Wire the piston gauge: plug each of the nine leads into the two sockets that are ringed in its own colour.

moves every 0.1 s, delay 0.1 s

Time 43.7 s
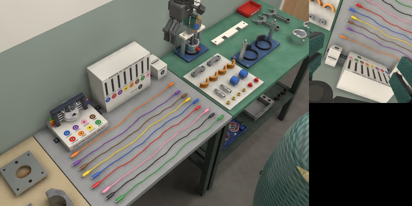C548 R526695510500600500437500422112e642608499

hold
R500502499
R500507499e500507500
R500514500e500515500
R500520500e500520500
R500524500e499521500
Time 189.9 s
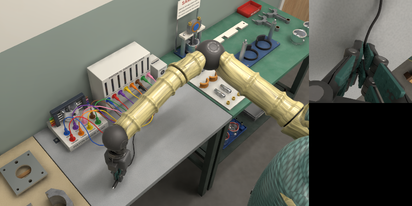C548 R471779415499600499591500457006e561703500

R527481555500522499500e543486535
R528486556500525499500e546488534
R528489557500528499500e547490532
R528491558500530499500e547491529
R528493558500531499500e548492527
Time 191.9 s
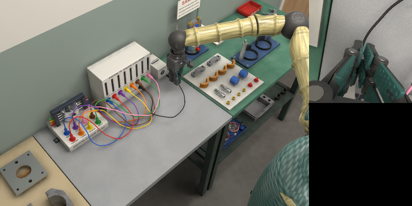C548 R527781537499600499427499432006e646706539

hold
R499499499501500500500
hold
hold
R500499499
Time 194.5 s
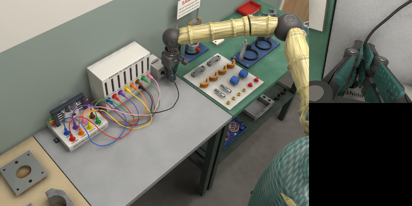C548 R521783544501600499427500432006e640707538

R497499502
R499499501501500501514
R499499500501500501500
hold
hold
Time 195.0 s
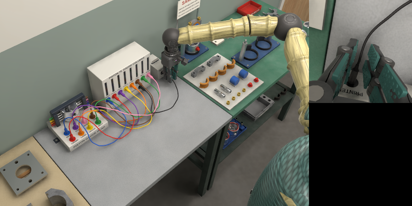C548 R521783544500600500427500432020e640706539

R501499499
R502496499
R503490497
R505477493
R508464489500500500540e511487497
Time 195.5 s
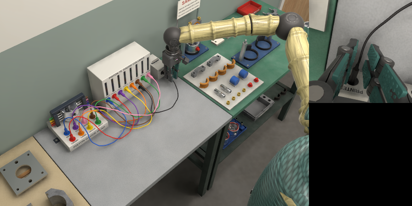C548 R523778542500600500427500432020e642704538

R513452484500500500540e517484496
R519446479500500500540e520481495
R522444476500500500540e522480494
R522446474500499499540e520482494
R519455477500499499538
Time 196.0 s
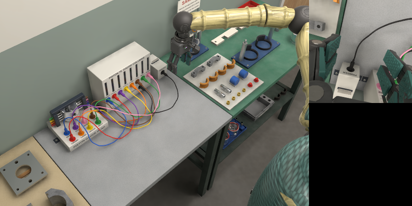C548 R532750531499600501427500431097e653694535

R515467483499500499500
R508483491
R502495496
R499500499
hold
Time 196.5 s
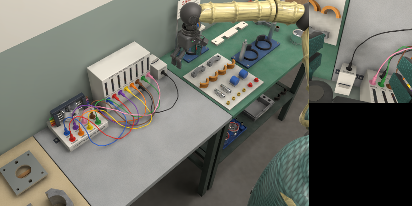C548 R536741526500600500427500431112e656691533

hold
hold
hold
hold
hold
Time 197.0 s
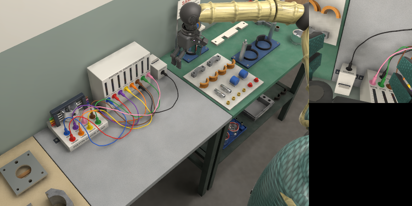C548 R536741526500600500427500431112e656691533

hold
hold
hold
hold
hold
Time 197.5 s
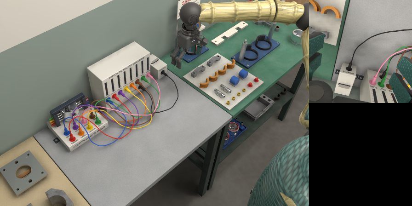C548 R536741526500600500427500431112e656691533

done
